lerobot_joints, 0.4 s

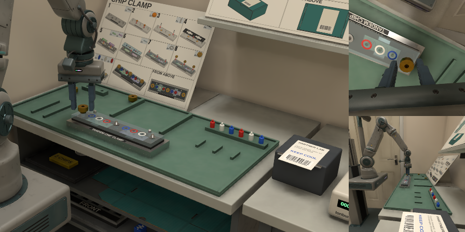R joints -24 20 -13 124 7 36 159, 454 89 64, 1 0 -100, -46 89 -1, 37. Torso joints 452. Camera -498 -769 620, 78 47 -42, 53 -85 4
{"j1.pos": -24.0, "j2.pos": 20.3, "j3.pos": -12.8, "j4.pos": 123.7, "j5.pos": 6.9, "j6.pos": 36.3, "j7.pos": 158.7, "grip.pos": 33, "t1.pos": 451.8}

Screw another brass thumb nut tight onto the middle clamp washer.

{"j1.pos": -23.3, "j2.pos": 19.0, "j3.pos": -10.8, "j4.pos": 120.6, "j5.pos": 5.0, "j6.pos": 40.6, "j7.pos": 150.7, "grip.pos": 36, "t1.pos": 451.8}
